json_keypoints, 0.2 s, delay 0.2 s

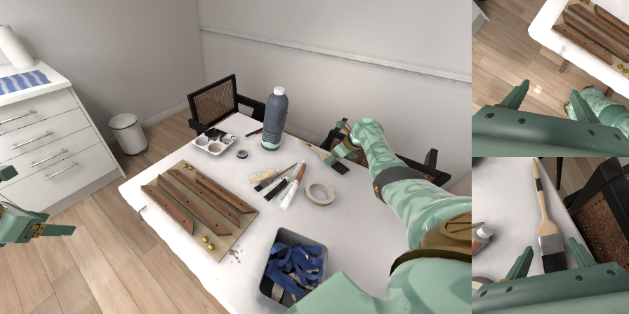R 466 -699 790, 35 -10 -93, 7 -99 13, 69. L 539 234 938, 28 -31 -91, -76 -65 -1, 80. Base. Head -29 44. Camera 144 -40 1365, 63 -34 -69, -48 -88 0
{"right": {"points": [423.9, -686.6, 901.7, 462.5, -654.4, 783.9, 469.2, -742.8, 795.9]}, "left": {"points": [505.7, 270.8, 1047.4, 501.2, 200.9, 937.9, 576.7, 266.2, 938.6]}, "base": [0.0, 0.0, 0.000], "head": [-0.498, 0.764]}

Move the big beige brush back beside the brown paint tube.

{"right": {"points": [426.1, -687.3, 882.3, 465.0, -655.7, 764.4, 471.6, -744.1, 776.9]}, "left": {"points": [505.1, 271.1, 1047.7, 500.6, 201.2, 938.3, 576.1, 266.4, 938.9]}, "base": [-0.1, -0.2, 0.000]}
